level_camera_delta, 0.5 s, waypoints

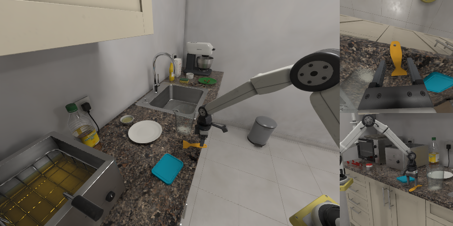R 164 509 475, 1 100 0, -8 0 -100, 47. Camera 554, 0 58 82, 100 0 0

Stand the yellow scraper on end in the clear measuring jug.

R500536500499500500500
